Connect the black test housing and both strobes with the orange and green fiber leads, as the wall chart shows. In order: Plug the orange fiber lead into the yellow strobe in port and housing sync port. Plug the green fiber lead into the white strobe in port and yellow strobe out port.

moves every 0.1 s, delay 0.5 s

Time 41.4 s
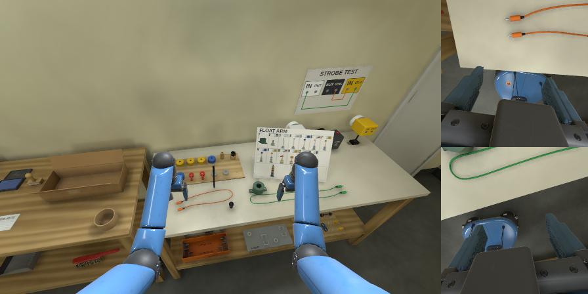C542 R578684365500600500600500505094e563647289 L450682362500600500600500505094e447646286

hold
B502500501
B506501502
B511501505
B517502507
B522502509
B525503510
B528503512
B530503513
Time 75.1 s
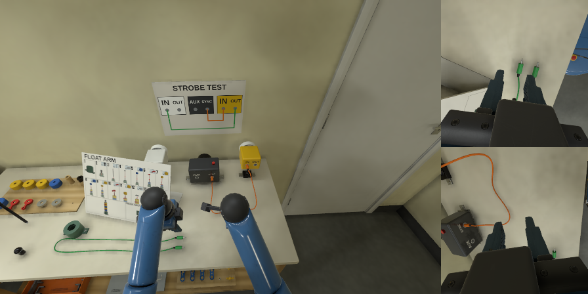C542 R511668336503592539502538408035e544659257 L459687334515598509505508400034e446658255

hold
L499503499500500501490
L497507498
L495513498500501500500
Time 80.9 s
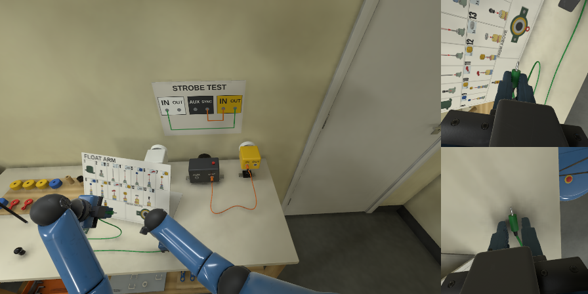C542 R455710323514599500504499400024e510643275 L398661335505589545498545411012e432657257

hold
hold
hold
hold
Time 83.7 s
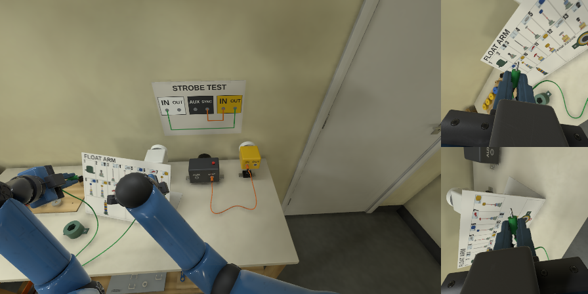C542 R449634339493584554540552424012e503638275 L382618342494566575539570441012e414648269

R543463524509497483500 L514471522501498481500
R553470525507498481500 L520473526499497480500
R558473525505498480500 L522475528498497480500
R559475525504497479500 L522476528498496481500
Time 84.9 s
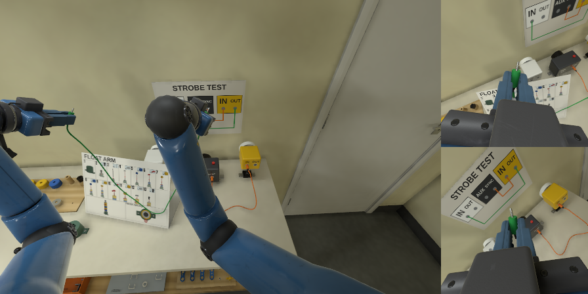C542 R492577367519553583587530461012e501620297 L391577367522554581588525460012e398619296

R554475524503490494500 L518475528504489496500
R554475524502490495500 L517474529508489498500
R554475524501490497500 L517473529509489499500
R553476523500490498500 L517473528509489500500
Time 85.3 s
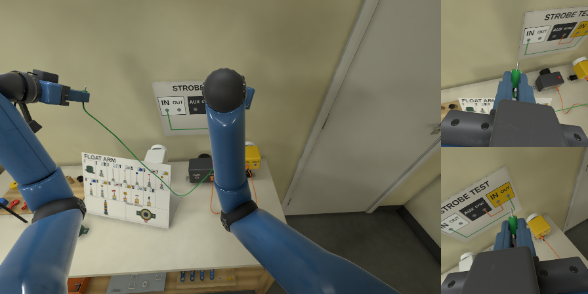C542 R517566378519548586596511473012e515616311 L400567380521555581596506471012e403609307

R548478520502490499500 L516476525509491500500
R540480517505492500500 L513480521508492500500
R527485512505494501500 L508485514506494500500
R515490507504496500500 L504491508504496500500
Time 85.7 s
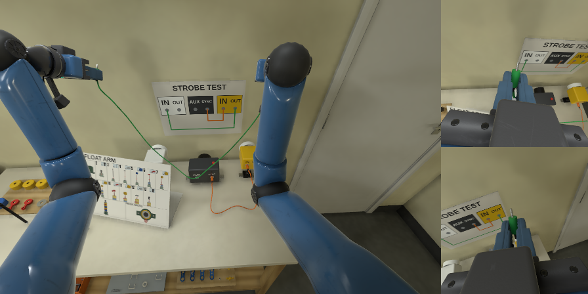C542 R541555389511543590599502487012e537609323 L408556393511550586599500487012e413601316

R506495503 L500496503
L498499501
hold
L500499499
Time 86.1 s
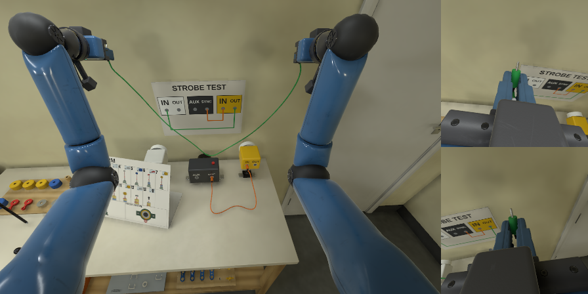C542 R562545398499540592600500501012e560600327 L415545404499539592600500501012e423596321

L501499499
hold
hold
R499509499498500500500
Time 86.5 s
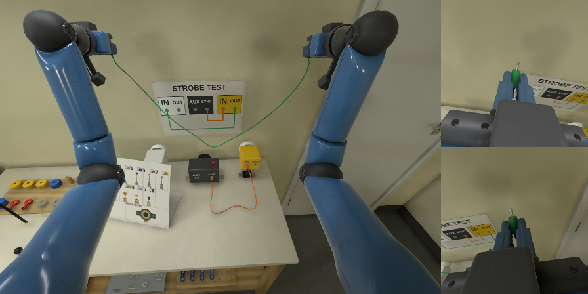C542 R567543401495537593600500505012e566599327 L416543407495536593600500505012e426595322

R498522499495500500500
R497539498490500500500 L499501500
R496552497486500499500 L499503500499500500500
R495560497485500499500 L499510500497500500500
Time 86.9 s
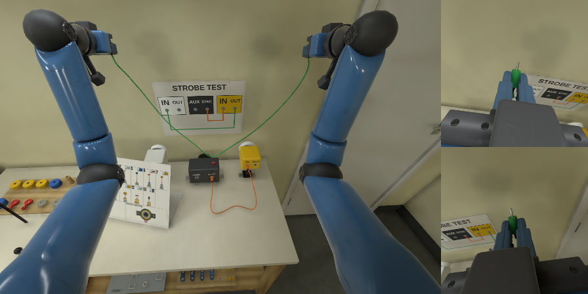C542 R567543401496537593600500505012e566599327 L416543407495536593600500505012e426595322

R495563496484500499500 L498518500496500500500
R496564495484500499500 L496526501494500500500
R496564495485500499500 L496531501493500500500
R495563496486500499500 L496533500492500500500
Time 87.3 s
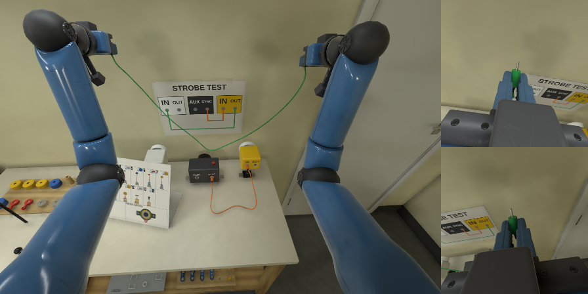C542 R566550400496542591600500505012e565604326 L416543407496536593600500505012e426595322

R495563496486500499500 L496534500492500499500
R495563495485500499500 L495533501492500499500
R495563494484500499500 L495534501492500500500
R495562494483500499500 L496533500492500500500
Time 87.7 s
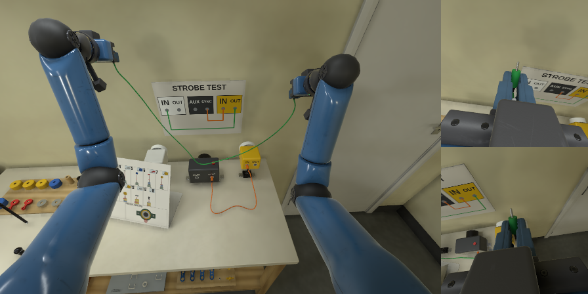C542 R564581399496564577600500505012e562615320 L415551407496542591600500505012e426598321

R496562494482500500500 L496533500492500499500
R497560494483500500500 L496531500492500499500
R497558495484500499500 L497529500493500500500
R498555495487500499500 L498521500495499500500
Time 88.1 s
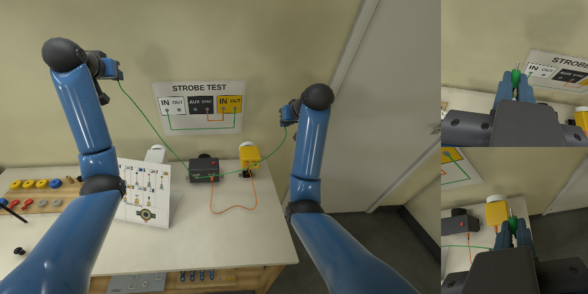C542 R562609397497579561600500505012e559626313 L413566408496553585600500505012e425604319

R499552496490500499500 L498513500496500500500
R499548497491500500500 L499506499498500500500
R500543497492500500500
R500532497494500500500
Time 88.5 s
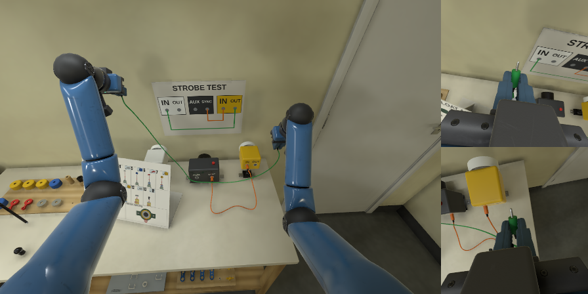C542 R560634395498591540600500505012e557631309 L411579408496561579600500505012e425608317

R500520498497500499500
R500509500499500499500
hold
hold
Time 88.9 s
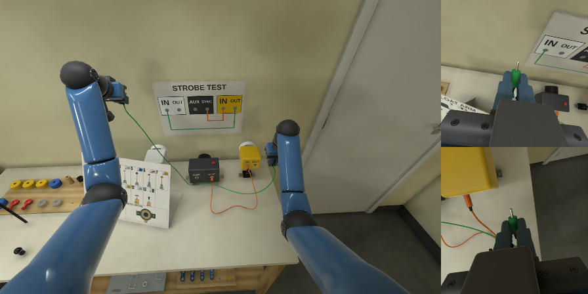C542 R559661393499598520600500505012e556633307 L410587408496567574600500505012e425610316

hold
hold
hold
hold
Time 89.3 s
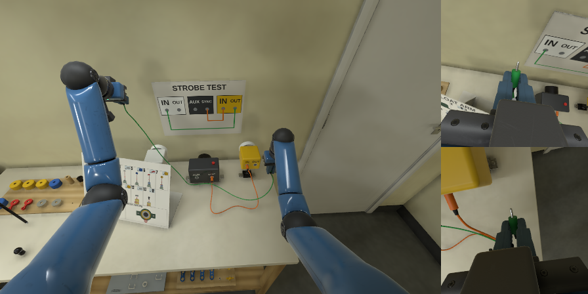C542 R559672392499599514600500505012e556633307 L410587408496567574600500505012e425610316

R494501500
R488504502
R480507505
R474509507
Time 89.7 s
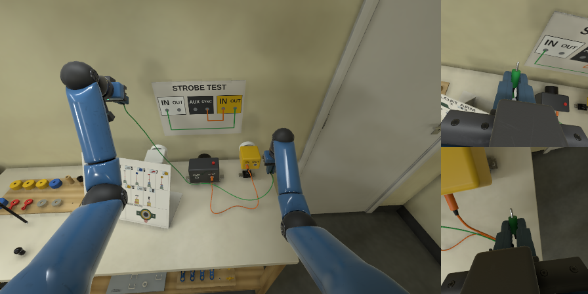C542 R559671392499599514600500505012e556633307 L410587408496567574600500505012e425610316

R475511510
R481510512500500501500
R489506511
R495502509
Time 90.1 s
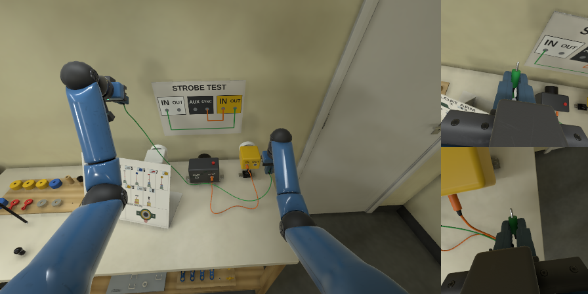C542 R556672393499599514600500505012e555633307 L410587408496567574600500505012e425610316

R498500508
R499499507
R500499505
R500499504
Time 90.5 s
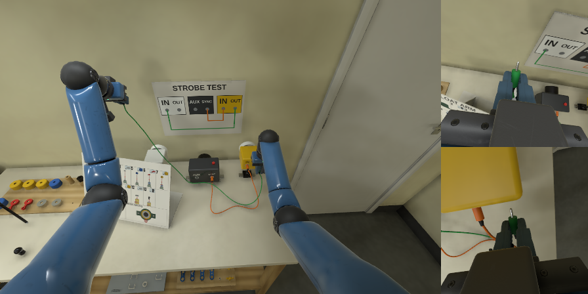C542 R547677397499599513600500505012e550630310 L411587408496567574600500505012e425610316

hold
hold
hold
R500499504
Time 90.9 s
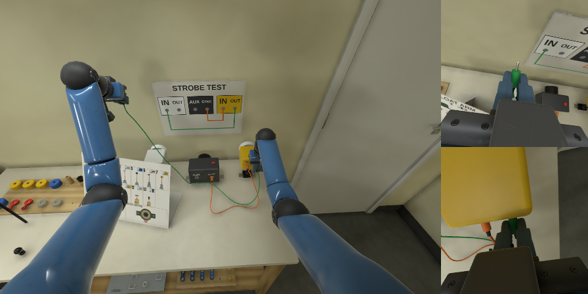C542 R545678401499599513600501505012e549626313 L410587408496567574600500505012e425610316

R500499506
R499500508
R499500509
R499500510
